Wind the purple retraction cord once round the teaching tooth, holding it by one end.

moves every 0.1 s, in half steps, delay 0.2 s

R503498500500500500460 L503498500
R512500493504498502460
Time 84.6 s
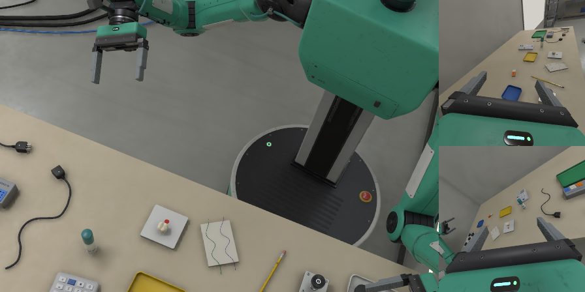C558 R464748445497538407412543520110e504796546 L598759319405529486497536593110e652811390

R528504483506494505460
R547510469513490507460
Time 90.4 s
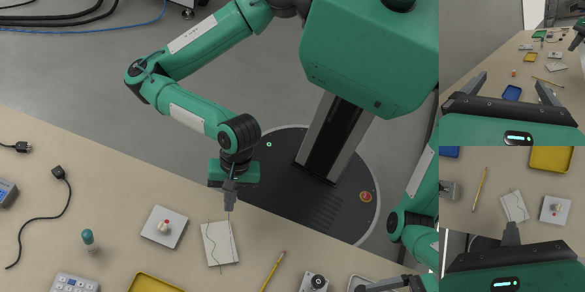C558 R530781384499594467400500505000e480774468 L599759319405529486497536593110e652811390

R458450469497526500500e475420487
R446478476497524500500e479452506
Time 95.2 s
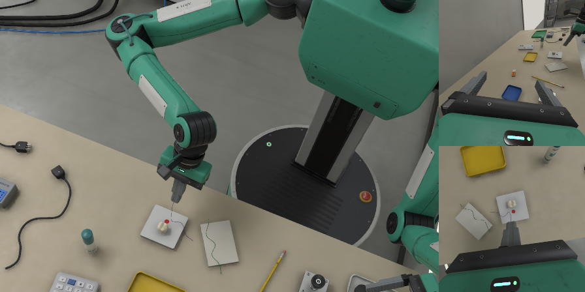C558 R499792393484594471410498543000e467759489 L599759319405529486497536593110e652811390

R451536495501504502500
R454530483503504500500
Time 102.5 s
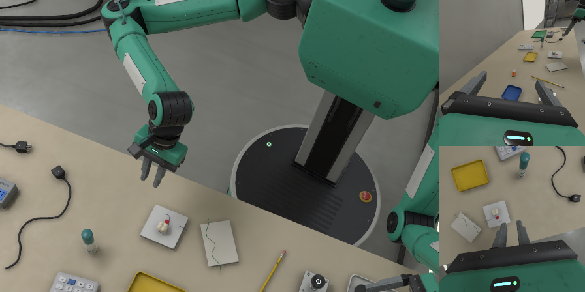C558 R485776397481594472412496548022e463751495 L599759319405529486497536593110e652811390

hold
hold
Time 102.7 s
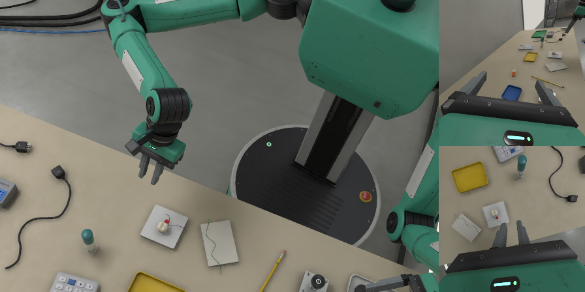C558 R484775397481594472412496548022e463750496 L599759319405529486497536593110e652811390

hold
R501498502
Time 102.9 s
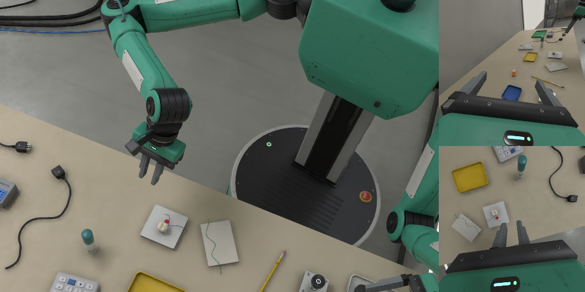C558 R484775397481594472412496548022e463750496 L599759319405529486497536593110e652811390

hold
hold
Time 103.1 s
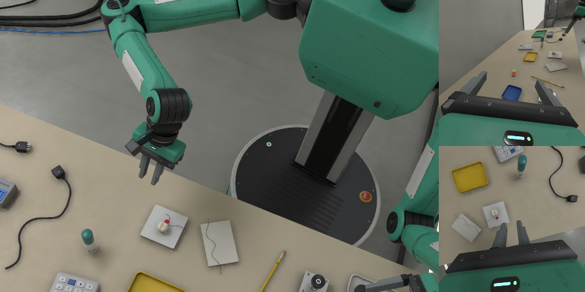C558 R484775397481594472412496548022e463750496 L599759319405529486497536593110e652811390

hold
hold
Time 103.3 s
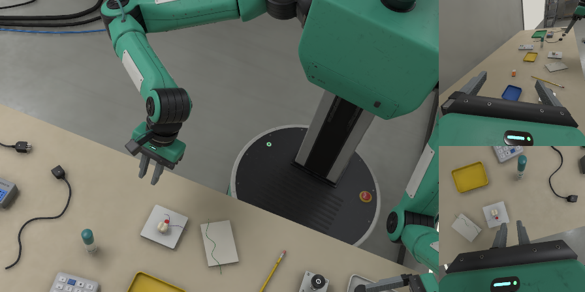C558 R484775397481594472412496548022e463750496 L599759319405529486497536593110e652811390

done
